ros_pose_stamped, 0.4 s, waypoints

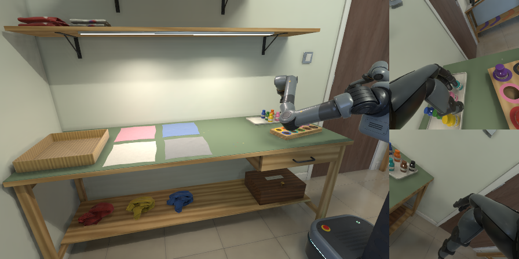R 520 -249 205, 0 0 -100, 100 0 0, 96, tips 17 -13 122, 29 106 123, 6 107 125, -18 107 121. L 616 193 134, -1 -1 -100, -61 79 0, 39, tips 17 -19 124, 26 -74 124, 6 -75 124, -13 -40 67. Base. Camera -601 1061 489, 92 -16 -36, -17 -98 -2
right_pose: {position: {x: 0.5201, y: -0.2492, z: 0.2053}, orientation: {x: -0.707, y: -0.707, z: 0.001, w: 0.001}}
right_gripper: {position: 0.0960}
right_thumb: {thumb_x: 0.0168, thumb_y: -0.0126, thumb_z: 0.1220}
right_index: {index_x: 0.0291, index_y: 0.1060, index_z: 0.1235}
right_middle: {middle_x: 0.0056, middle_y: 0.1069, middle_z: 0.1246}
right_ring: {ring_x: -0.0180, ring_y: 0.1068, ring_z: 0.1211}
left_pose: {position: {x: 0.6157, y: 0.1934, z: 0.1340}, orientation: {x: 0.323, y: -0.946, z: 0.002, w: 0.004}}
left_gripper: {position: 0.0392}
left_thumb: {thumb_x: 0.0169, thumb_y: -0.0186, thumb_z: 0.1237}
left_index: {index_x: 0.0260, index_y: -0.0740, index_z: 0.1244}
left_middle: {middle_x: 0.0056, middle_y: -0.0745, middle_z: 0.1244}
left_ring: {ring_x: -0.0131, ring_y: -0.0400, ring_z: 0.0666}
base: {forward: 0.0000, left: 0.0000, turn_left: 0.000}

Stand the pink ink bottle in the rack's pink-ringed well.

right_pose: {position: {x: 0.5205, y: -0.2495, z: 0.2055}, orientation: {x: -0.707, y: -0.707, z: 0.000, w: 0.000}}
left_pose: {position: {x: 0.6945, y: 0.1796, z: 0.1240}, orientation: {x: 0.415, y: -0.910, z: 0.006, w: 0.001}}
left_gripper: {position: 0.0395}
left_thumb: {thumb_x: 0.0170, thumb_y: -0.0186, thumb_z: 0.1238}
left_index: {index_x: 0.0261, index_y: -0.0748, index_z: 0.1245}
left_middle: {middle_x: 0.0056, middle_y: -0.0752, middle_z: 0.1244}
left_ring: {ring_x: -0.0134, ring_y: -0.0400, ring_z: 0.0652}
